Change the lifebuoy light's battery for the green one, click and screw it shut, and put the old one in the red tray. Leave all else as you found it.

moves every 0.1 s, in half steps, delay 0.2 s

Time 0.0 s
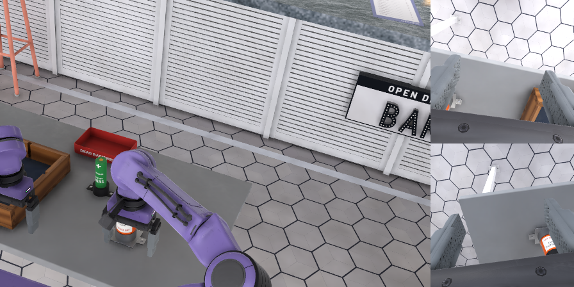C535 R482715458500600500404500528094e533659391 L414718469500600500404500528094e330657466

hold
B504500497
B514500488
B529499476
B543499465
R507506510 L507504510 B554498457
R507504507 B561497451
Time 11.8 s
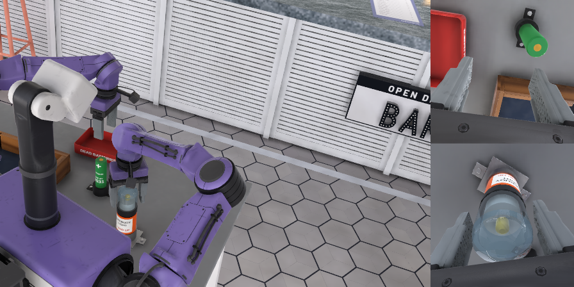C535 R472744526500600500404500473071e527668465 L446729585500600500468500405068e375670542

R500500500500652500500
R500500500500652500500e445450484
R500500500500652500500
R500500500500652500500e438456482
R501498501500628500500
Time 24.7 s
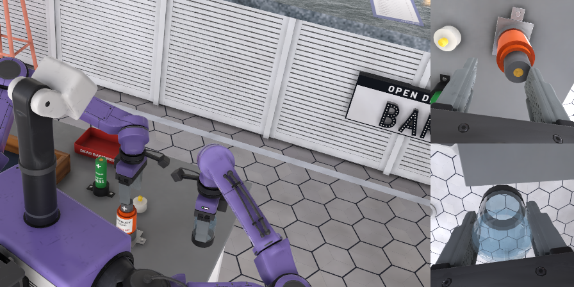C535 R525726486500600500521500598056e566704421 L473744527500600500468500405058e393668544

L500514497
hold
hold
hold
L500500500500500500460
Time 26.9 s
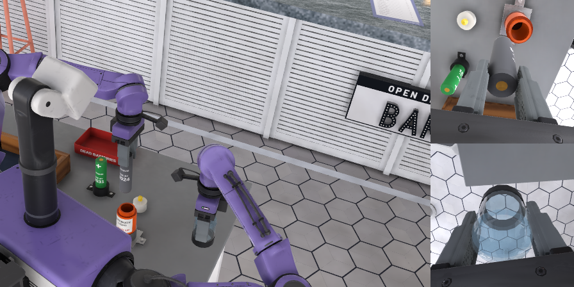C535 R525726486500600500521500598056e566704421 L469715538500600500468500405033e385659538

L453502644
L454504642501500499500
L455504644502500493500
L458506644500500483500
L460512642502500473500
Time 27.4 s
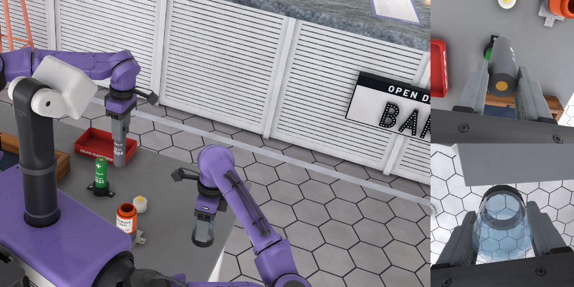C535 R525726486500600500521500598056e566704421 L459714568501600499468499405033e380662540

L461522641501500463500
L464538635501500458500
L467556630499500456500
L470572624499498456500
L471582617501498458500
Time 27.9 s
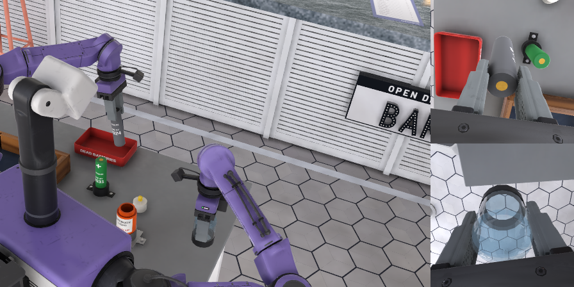C535 R525726486500600500521500598056e566704421 L452717593518598498468504405033e376670543

L474582609501498463500
L476576596502498470500
L479558573502500479500
L487536544
hold
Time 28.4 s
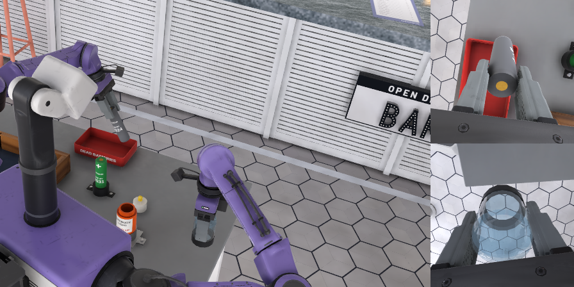C535 R525726487500600500521500598056e566704421 L447733617545589497471512405033e377685548

hold
L500500500
hold
L500504500
L501524501
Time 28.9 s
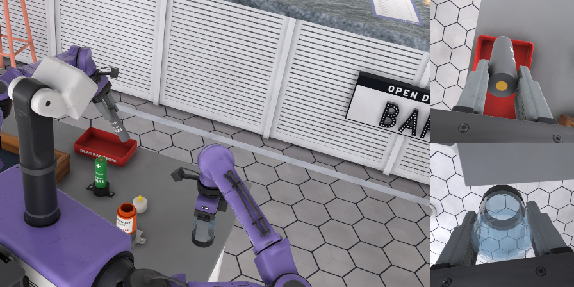C535 R525726486500600500521500598056e566704421 L445736621548587498471514405033e379687548

L500548503
L500566503
L499572504
L497564503
L494550503
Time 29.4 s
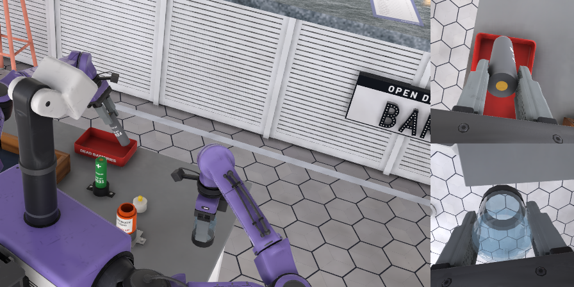C535 R525726486500600500521500598056e566704421 L446742622548587498471514405033e379689549

L480538505503498506500
L460534511503498511500
L446536516505496517500
L437546522505496520500
L440556525505496523500
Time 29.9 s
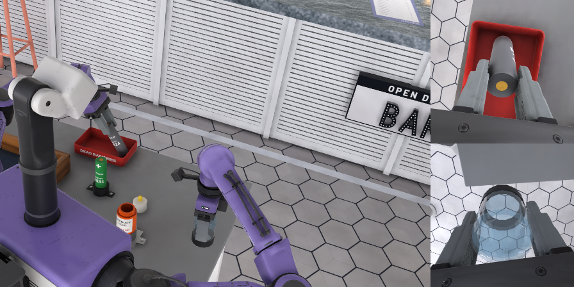C535 R525726486500600500521500598056e566703421 L444752623547588499471514405033e379693549

L446564525505498526500
L454568522505498526500
L463572519507498524500
L467576518507498524500
L474576517505498523500
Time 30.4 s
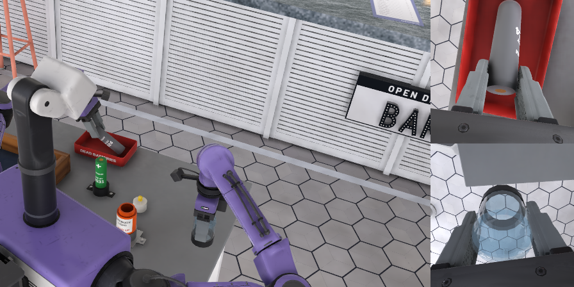C535 R525726486500600500521500598056e566704421 L433761627537593503472514405034e379695550

L483554511504498518500
hold
hold
hold
hold
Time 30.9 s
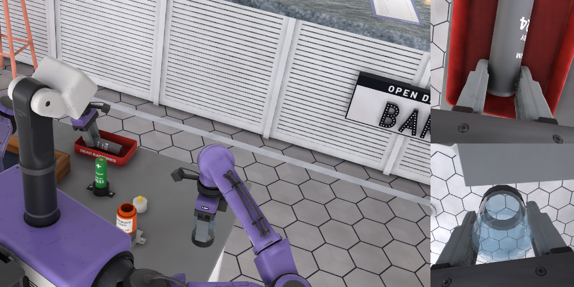C535 R525726486500600500521500598056e566704421 L428772630527596506472514405034e384699550

hold
L497508500500502506523
hold
L499504501
hold
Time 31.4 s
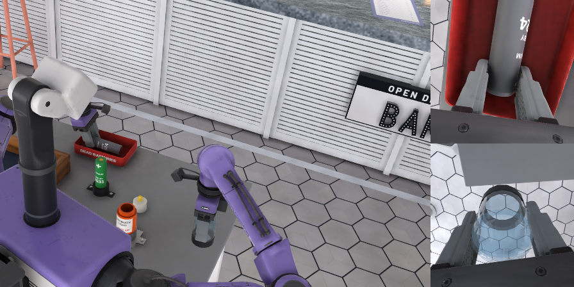C535 R525726486500600500521500598056e566704421 L428773630526596507472514405048e384700550

L500480500501500501500
L500450500
L501412499
L500382494499500504500
L505368479497500508500
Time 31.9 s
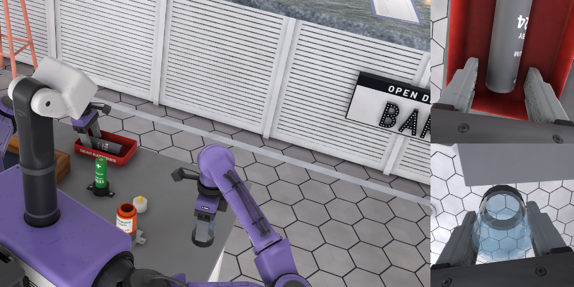C535 R525726487500600500521500598056e566704421 L428771630524597507471514405056e384699550

L511368456496500513500
L519386428496500515500
L528412400494502517500
L534442377494502517500
L540468363494502517500
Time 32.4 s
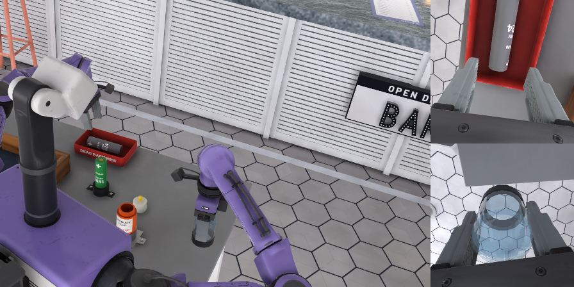C535 R525726486500600500521500598056e566704421 L430746623518598506470511405056e377683547

L542486356494502517500
L545496354493502518500
L545504354494502517500
L545510354494500514500
L542524365496500510500
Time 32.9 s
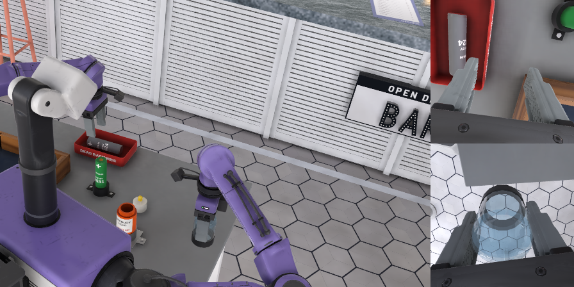C535 R525726486500600500521500598056e566703421 L438740597506600502468504405056e369676543

L537542380496500507500
L528552411
L518556447
L507546476
hold
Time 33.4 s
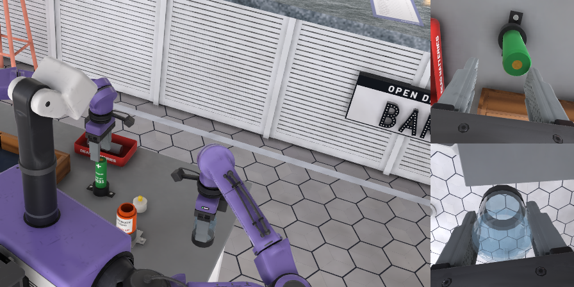C535 R525726486500600500521500598056e566703421 L445745574500600501468501405056e368675542

hold
L500504497
hold
hold
L500500500500500500460
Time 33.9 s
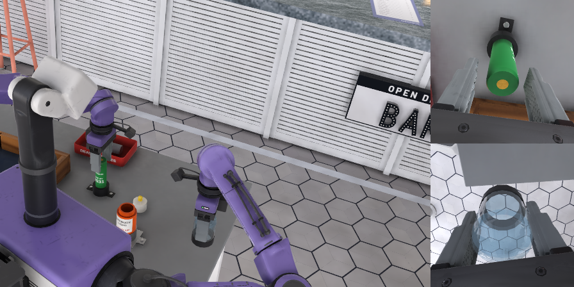C535 R525726486500600500521500598056e566704421 L446751571500600500468500405056e369677543

L500500500500500500460
L500500500500500500460
L500500500500500500490
L500496500500500500490
L500482500500500500490
L500462500
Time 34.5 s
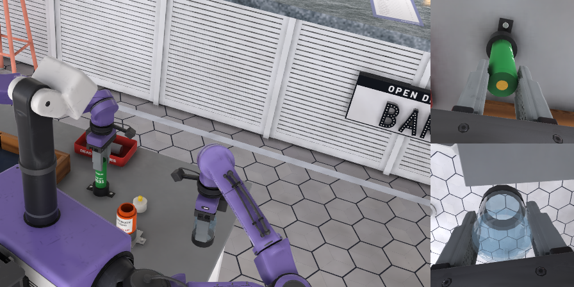C535 R525726486500600500521500598056e566704421 L446751571500600500468500405033e369677543

L500428500
L501396496
L507372487
L515362475
L529370452
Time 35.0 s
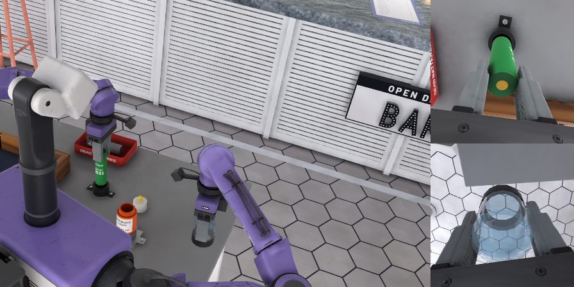C535 R525726487500600500521500598056e566704421 L446740571500600500468500405033e368674542

L541384430
L555414405
L564442388
L571470378
L574488372
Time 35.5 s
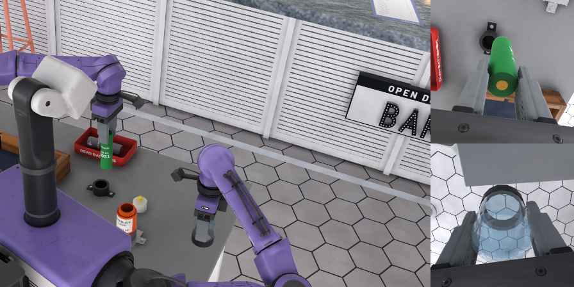C535 R525726486500600500521500598056e566703421 L453717560500600500468500405033e371664538

L575500371
L574510372
L564522388
L552532410
L533530443
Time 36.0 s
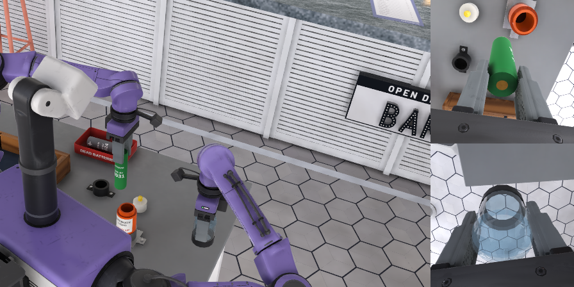C535 R525726486500600500521500598056e566703421 L467715535500600500468500405033e382658537

L516518471
L506508489
hold
hold
hold
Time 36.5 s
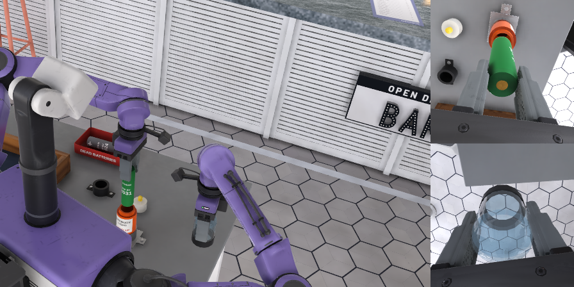C535 R525726487500600500521500598056e566704421 L472719526500600500468500405033e390658538

L500506500
L500516500
L499522499
L499528499
L499540499
L499556499
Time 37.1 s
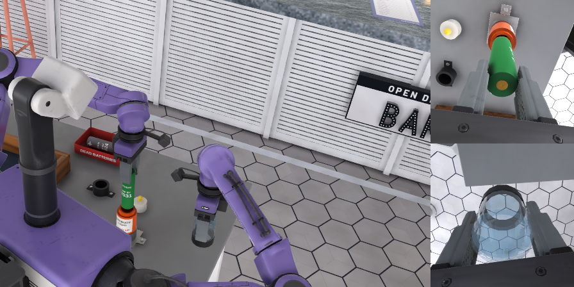C535 R525726486500600500521500598056e566704421 L472722525500600500468500405033e390659539

L499574499
L500588500
L500594500
L499594499
L499576499
